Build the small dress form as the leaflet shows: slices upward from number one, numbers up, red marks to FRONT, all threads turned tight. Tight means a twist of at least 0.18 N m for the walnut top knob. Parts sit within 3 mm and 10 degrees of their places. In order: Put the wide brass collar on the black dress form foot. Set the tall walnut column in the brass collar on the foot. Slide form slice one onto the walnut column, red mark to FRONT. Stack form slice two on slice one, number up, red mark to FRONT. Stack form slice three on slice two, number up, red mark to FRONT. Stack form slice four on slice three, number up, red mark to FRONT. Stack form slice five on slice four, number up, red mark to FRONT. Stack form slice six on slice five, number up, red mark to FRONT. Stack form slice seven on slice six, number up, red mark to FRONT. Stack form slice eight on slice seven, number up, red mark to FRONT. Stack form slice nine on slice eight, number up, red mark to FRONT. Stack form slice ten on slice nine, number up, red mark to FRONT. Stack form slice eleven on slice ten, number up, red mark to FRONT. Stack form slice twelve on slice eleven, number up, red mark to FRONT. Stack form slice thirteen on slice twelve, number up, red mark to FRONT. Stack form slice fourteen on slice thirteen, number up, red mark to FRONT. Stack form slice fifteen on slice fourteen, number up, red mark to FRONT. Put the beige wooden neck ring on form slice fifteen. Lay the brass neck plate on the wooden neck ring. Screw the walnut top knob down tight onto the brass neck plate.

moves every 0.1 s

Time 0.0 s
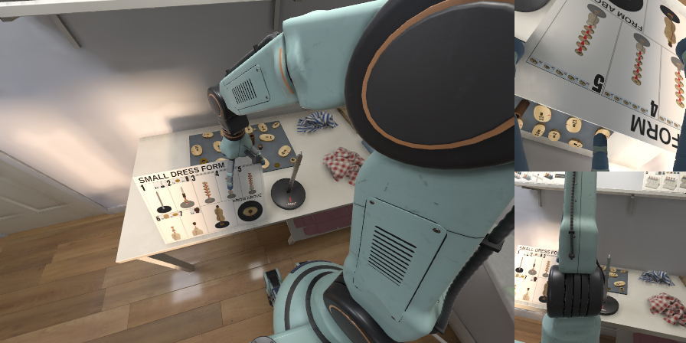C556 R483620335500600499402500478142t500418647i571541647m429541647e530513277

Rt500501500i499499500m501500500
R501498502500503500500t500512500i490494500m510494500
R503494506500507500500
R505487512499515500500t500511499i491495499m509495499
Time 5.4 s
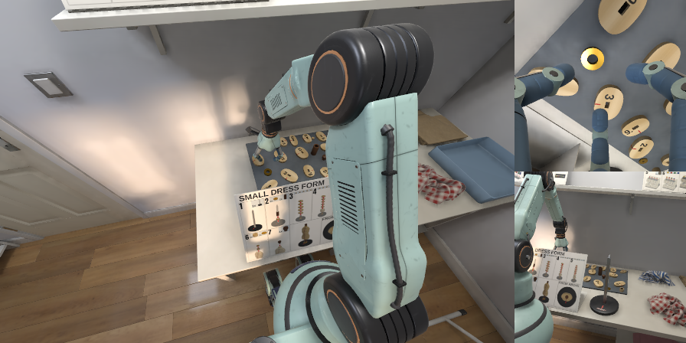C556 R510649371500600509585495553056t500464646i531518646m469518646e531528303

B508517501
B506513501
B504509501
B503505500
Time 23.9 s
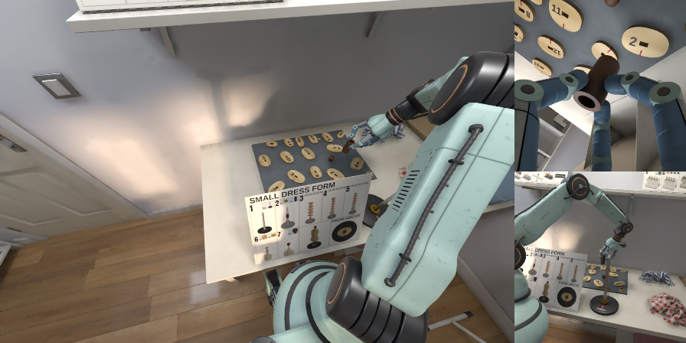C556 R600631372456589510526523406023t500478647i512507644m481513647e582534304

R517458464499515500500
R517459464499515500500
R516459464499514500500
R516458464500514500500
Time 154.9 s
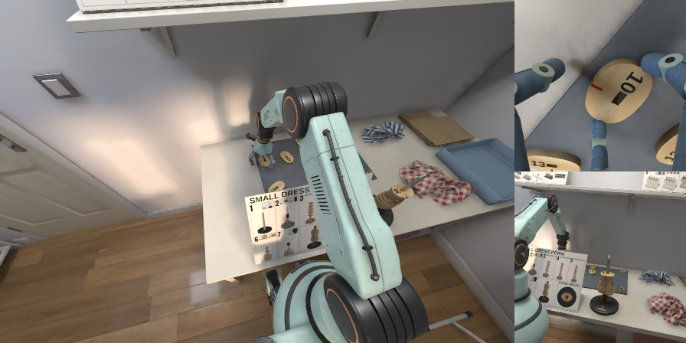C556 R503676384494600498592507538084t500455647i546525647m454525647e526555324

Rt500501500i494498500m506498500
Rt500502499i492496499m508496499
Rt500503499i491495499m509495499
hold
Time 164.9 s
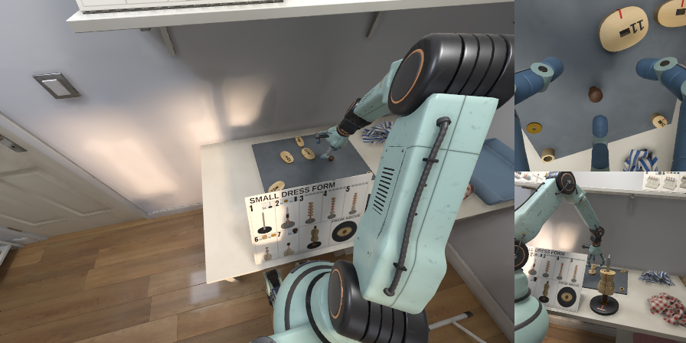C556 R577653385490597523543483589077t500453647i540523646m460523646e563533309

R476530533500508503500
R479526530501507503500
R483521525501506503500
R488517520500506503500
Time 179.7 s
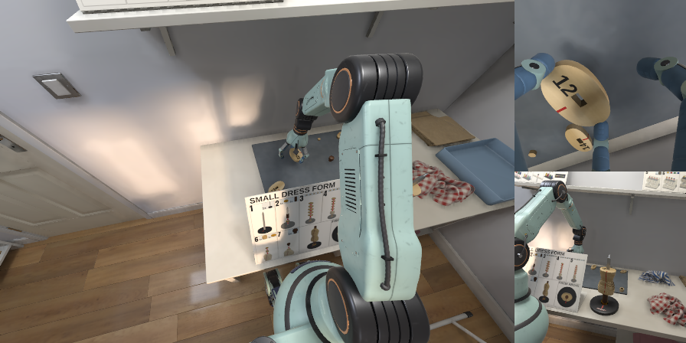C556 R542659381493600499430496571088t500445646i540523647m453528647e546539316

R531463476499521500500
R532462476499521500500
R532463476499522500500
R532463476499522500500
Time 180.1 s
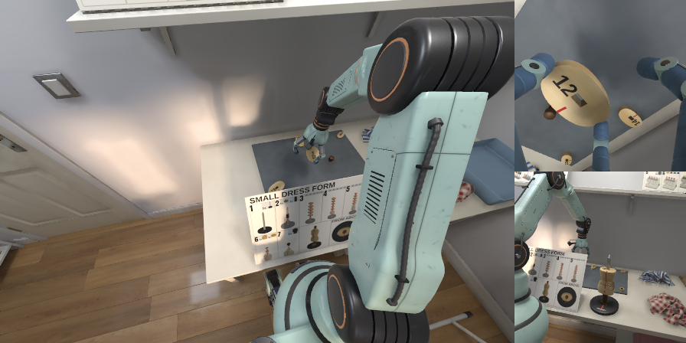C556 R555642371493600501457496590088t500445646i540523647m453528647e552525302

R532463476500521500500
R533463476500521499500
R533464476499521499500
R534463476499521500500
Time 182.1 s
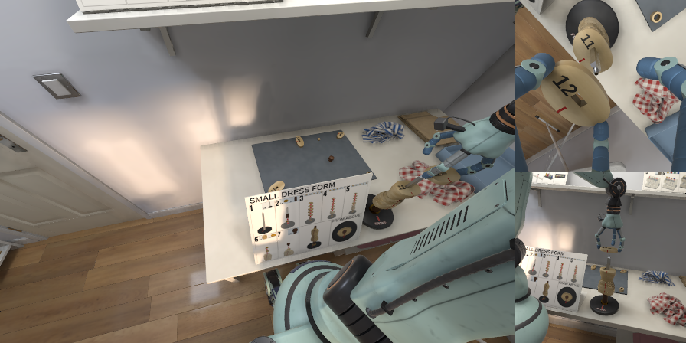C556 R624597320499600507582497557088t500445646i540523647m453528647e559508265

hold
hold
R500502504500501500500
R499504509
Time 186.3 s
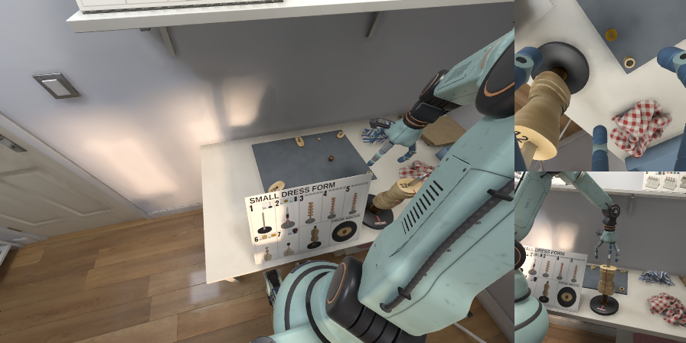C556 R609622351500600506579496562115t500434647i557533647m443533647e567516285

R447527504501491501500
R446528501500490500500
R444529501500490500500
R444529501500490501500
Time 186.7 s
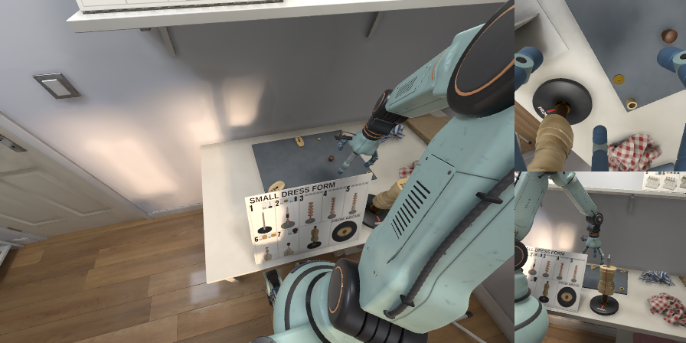C556 R585635352499600506569496573115t500434647i557533647m443533647e560516286

R444529501500490501500
R446528501501491501500
R446528501501491501500
R444529500500490501500
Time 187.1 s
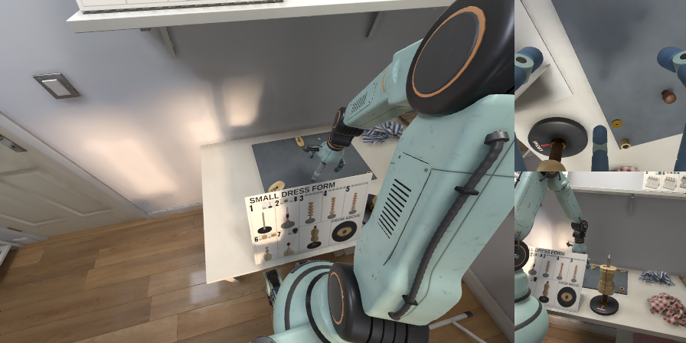C556 R561647352498600506558496582115t500434647i557533647m443533647e553518291

R444529500500490501500
R444529501500490501500
R444529501500490501500
R446528501500491501500
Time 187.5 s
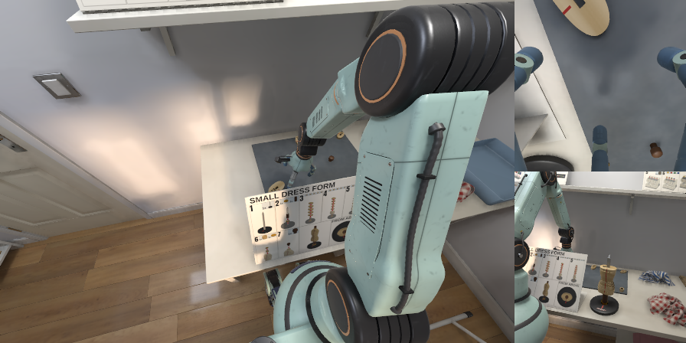C556 R537660352497600505545497589115t500434647i557533647m443533647e544523299

R447527500500491501500
R455521500501491501500
R463516500501492501500
R475510500500495501500
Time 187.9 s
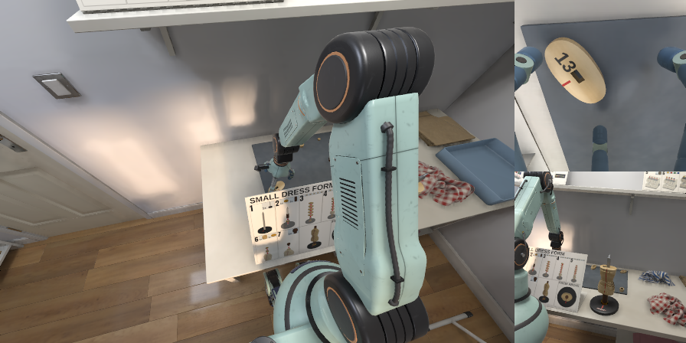C556 R519669352496600505533496594115t500434647i557533647m443533647e534530306

R486505501500497501500
R494502501
hold
hold
R500503499
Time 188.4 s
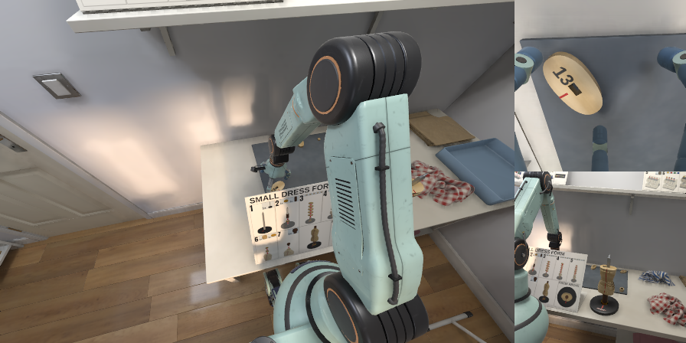C556 R516670352496600505532497595115t500434647i557533647m443533647e532531307

R500506499
R500510499
R501512499
R501511500
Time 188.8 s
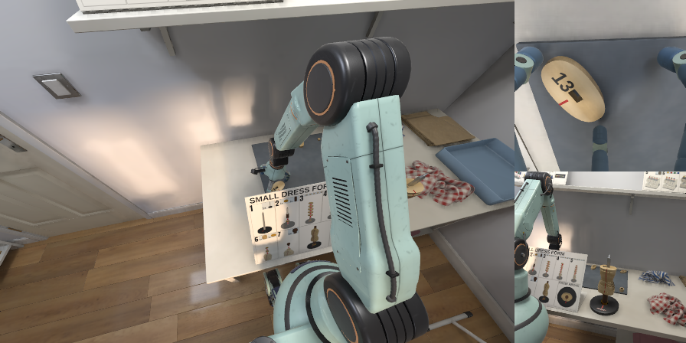C556 R516673351495600505532497595115t500434647i557533647m443533647e531534309

R500508500t500508500i495497500m505498500
R500505499t500514500i490494500m510495500
R501503499i490494500m510495500
Rt500497500i499500500m500499500
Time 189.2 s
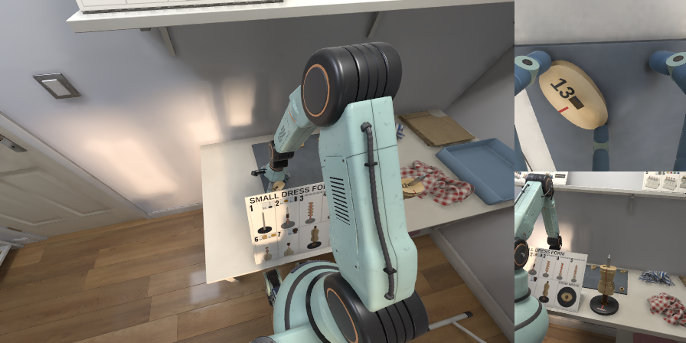C556 R516676351495600505532497595101t500442647i549528647m448532647e531535310

Rt500499501i499499501m504495501
R500501500m503494501
Rt500505500i495497500m506494500
Rt500507500
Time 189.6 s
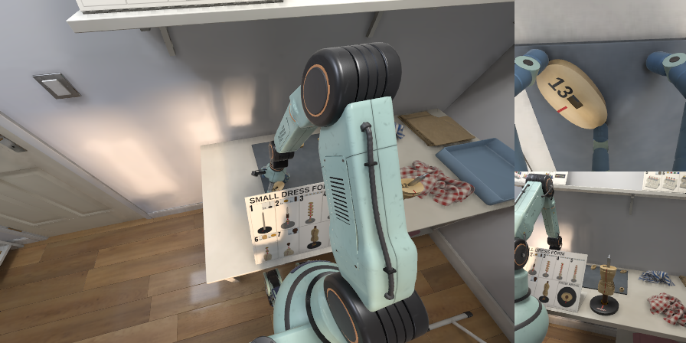C556 R516676351495600505532497595101t500439647i548527647m449530647e531535311

Rt500508500
Rt500506500i498499500m505494500
hold
R500499500
R500496500
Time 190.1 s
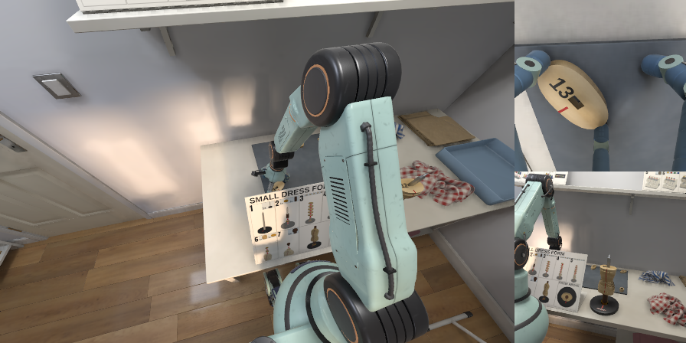C556 R516676351495600505532497595097t500441647i544525647m449531647e531535310

R500492500
R501486500m505492500
R504479499500501500500
R510471499500502500500
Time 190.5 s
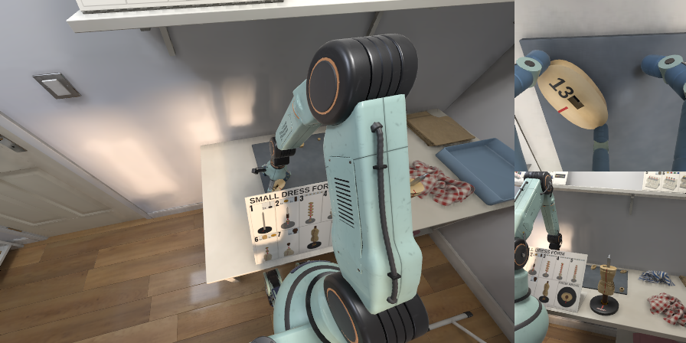C556 R517670351495600506532496595097t500440647i544525647m449530647e532531306

R518467498500503500500
R527463498500505500500
R534460498499506500500
R538459497499507499500
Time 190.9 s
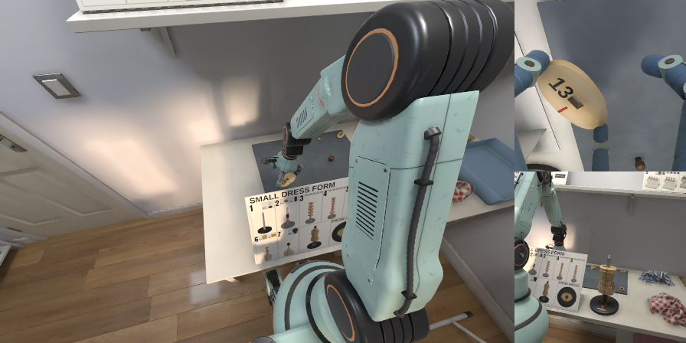C556 R528654350495600506539497592098t500440647i544525647m449530647e540521296

R539459497500508499500
R540458497500508500500
R540459497499507500500
R540459497499507499500
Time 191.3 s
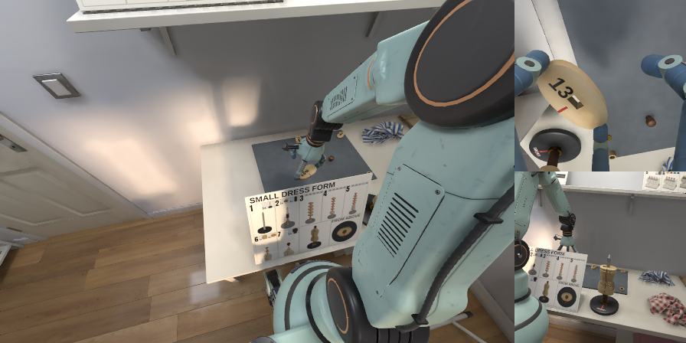C556 R545636349495600506549497587098t500440647i544525647m449530647e547513282

R540459497500507499500
R540458497500507499500
R540458496499508499500
R541462494499508499500
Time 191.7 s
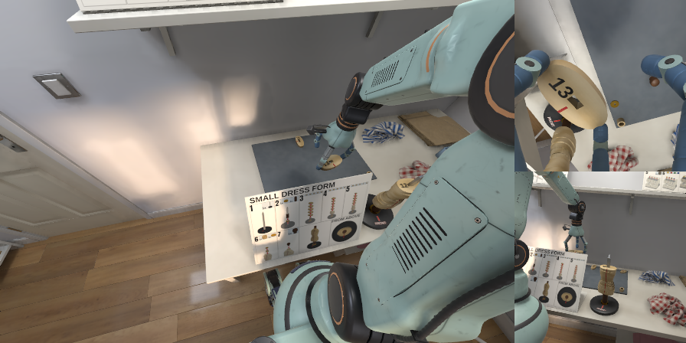C556 R562618348496600507558497581098t500440647i544525647m449530647e549509271

R543465491500508499500
R544471486500507499500
R545476481499507499500
R547480477499507499500
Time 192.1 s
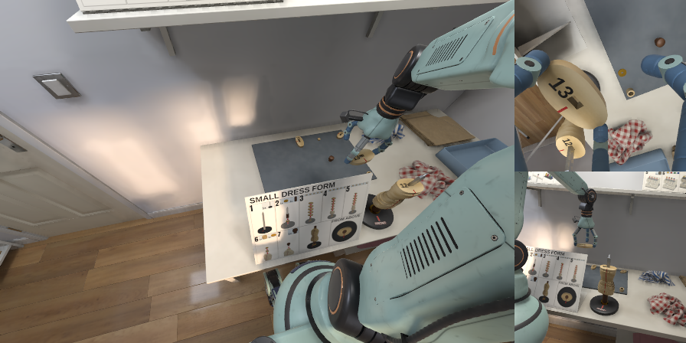C556 R581604342497600507567497574098t500440647i544525647m449530647e550507264

R549482474499508499500
R548485474499508499500
R548487474500507499500
R547491476500507499500
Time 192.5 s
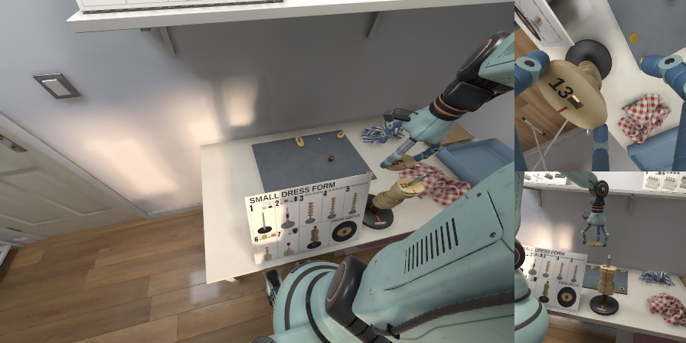C556 R602597330498600508575496566098t500440647i544525647m449530647e551507261

R546495478499507499500
R542501481499507500500
R536503485499506500500
R525504490499504499500
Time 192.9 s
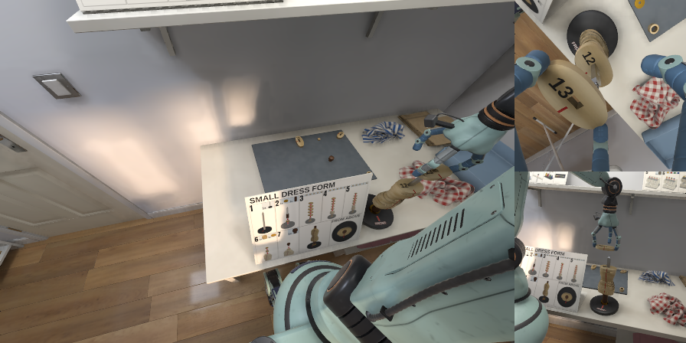C556 R620596322498600507581497559098t500440647i544525647m449530647e557508264

R515502494
R506501497500501499500
hold
hold
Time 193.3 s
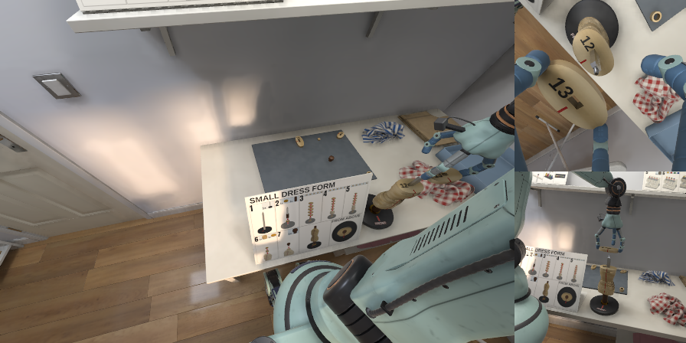C556 R624597320499600507582496557098t500440647i544525647m449530647e558508265

hold
R500502504
R500504508500501500500
R499506513
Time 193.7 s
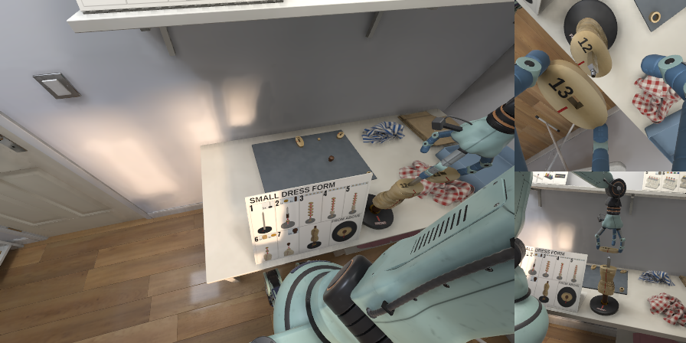C556 R624598322500600507582496557098t500440647i544525647m449530647e559508266

R499508515500502500500
R500508512
R500508507
R500509503
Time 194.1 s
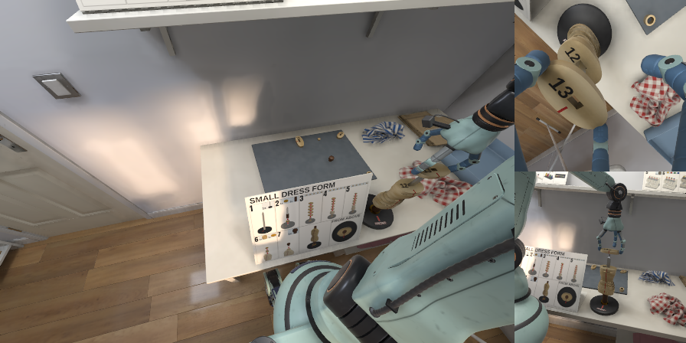C556 R624601327500600507583497555098t500440647i544525647m449530647e562509269

R500510501501500500500
R500510500
R500511500
R500513500
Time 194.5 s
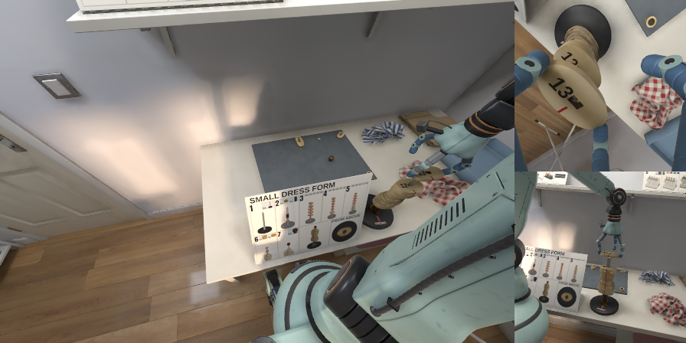C556 R624605327500600508583496555098t500440647i544525647m449530647e563510270

R500515500
R500518500
R500521500
R500521500
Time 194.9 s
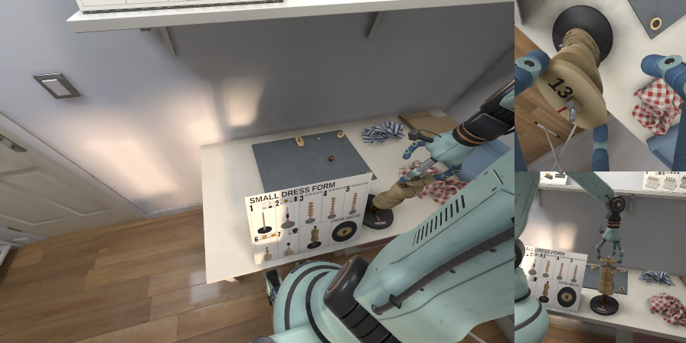C556 R624614327500600508583496555098t500440647i544525647m449530646e565511272

R500519500
R500513500
R500508500t500504500m503495500
Rt500501500m501498500
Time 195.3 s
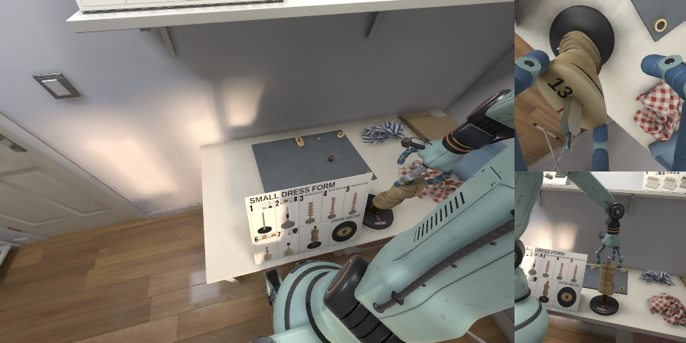C556 R624619327500600508583496555098t500440647i544525647m449530646e567512274

Rt500499500i501501500m499501500
Rt500497500i503502500m497502500
Rt500495500i505503500m496502500
Rt500491500i513507500m492504500
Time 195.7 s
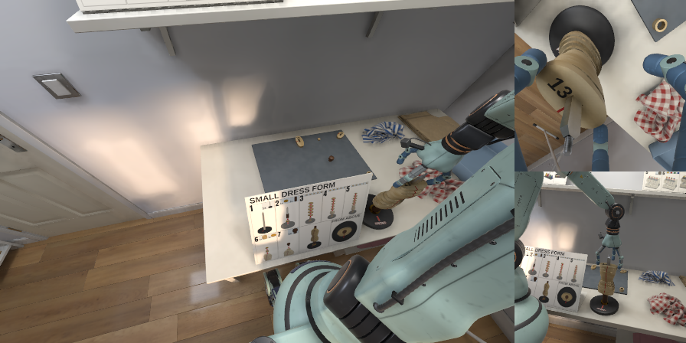C556 R624620327500600508583496555102t500437647i546526647m447531646e567512274

Rt500495500m495502500
Rt500499500i508505499m498501500
hold
hold
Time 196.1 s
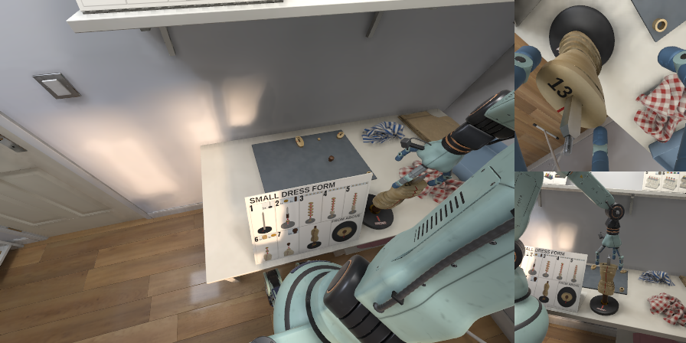C556 R624620327500600508583496555118t500433647i557533647m442534647e567512274

hold
hold
R500496500
R500491500
R500483500
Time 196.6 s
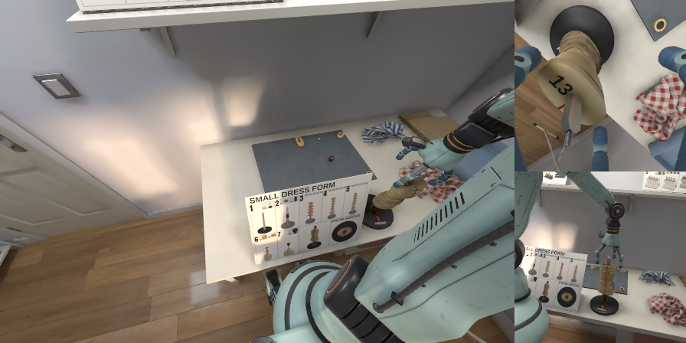C556 R624619327500600508583496555118t500433647i558533647m442534647e566511273

R500475500
R499469500
R498468502t500506500i495497500m505497500
R494477508t500512500i489494500m511494500
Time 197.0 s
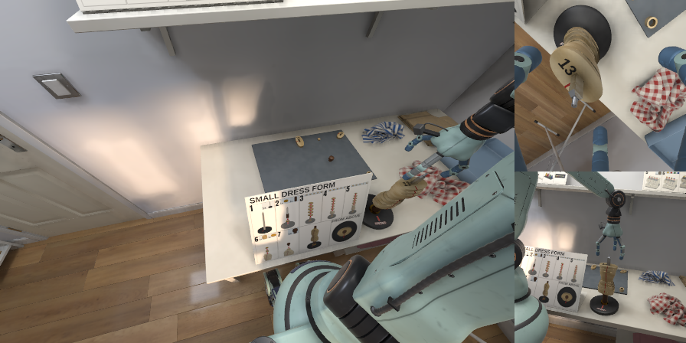C556 R624606327500600508583496555116t500434647i557533646m443533647e563510270

R490489516501500501500i489494500m511494500
R484505525502499501500t500508500i489494500m511494500
R479517533503499500500i490494500m511494500
R474525538504499500500t500503500i490494500m510494500
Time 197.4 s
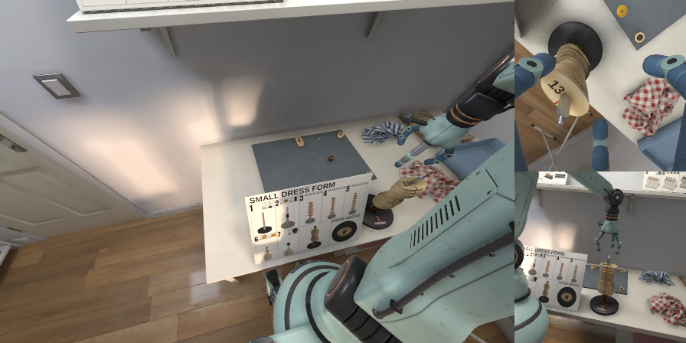C556 R617606337499600510583495556088t500446647i544526646m456526647e562510273

R473528539504498501500t500505500i490494500m510494500
R473530541504498501500t500508500i490494500m510494500
R473530541505499500500t500510500i496497500m504497500
R473530541505499500500t500511500i496497500m504497500
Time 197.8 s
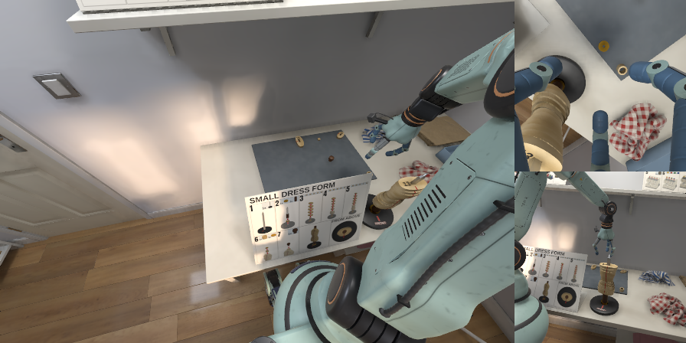C556 R605619355499599515582492557066t500454647i533519647m467519647e563514282

R473530540505499501500t500501500i498499500m502499500
R473531540505499501500t500503499i492496499m508496499
R473530540504498501500t500506500i499500500m501500500
R473530541504498501500t500505499i497498499m503498499
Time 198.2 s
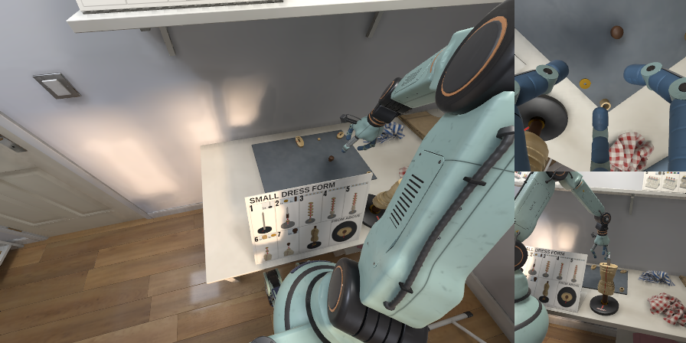C556 R593632372497598520581490558055t500460646i529517646m471517646e564521294

R473529540505499500500t500504500i503501500m498501500
R474529539505499500500t500502500
R473530540505499501500
R473530541504499501500
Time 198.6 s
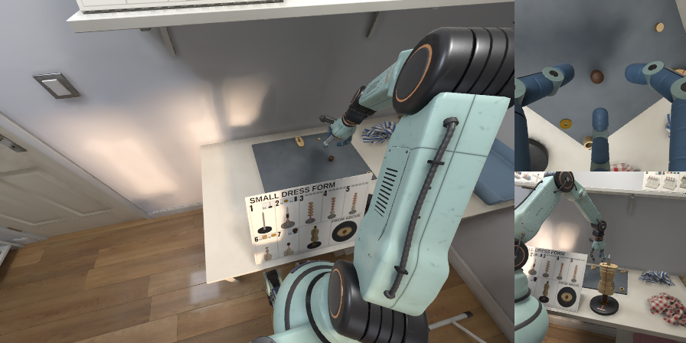C556 R582645390497597526580487559055t500464646i531518646m470517646e562531307

R473530541504498501500
R473530540505498501500
R473530540505499501500
R474529540505499500500
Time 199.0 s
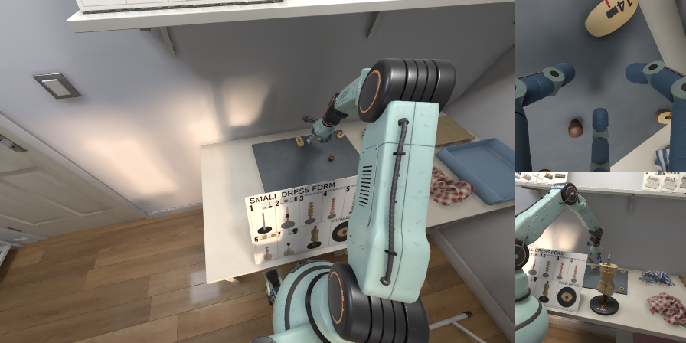C556 R570658407495595531579485560055t500464647i531518646m470518646e559545320

R475527539504499500500
R479521533504499501500
R482517527504499501500
R488510518503499500500
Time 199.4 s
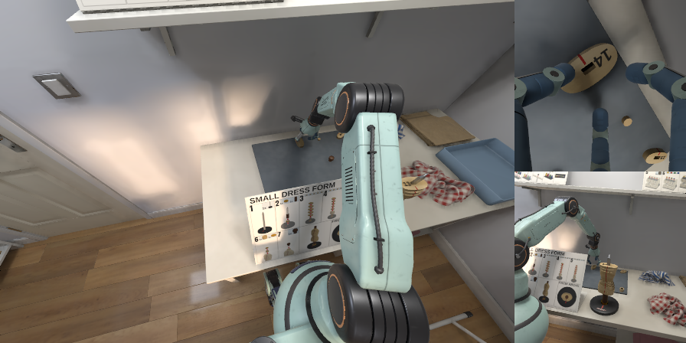C556 R560667422494593535578482560055t500464647i531518646m470518646e556559328

R493505510502499500500
R498502505
R500501502
hold
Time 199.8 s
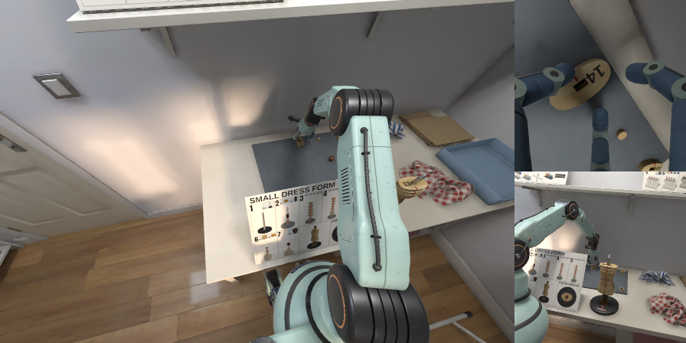C556 R558669425494593537578481560055t500464647i531518646m470518646e555561330

hold
R500503500
R500507500
R501511500
R501513499
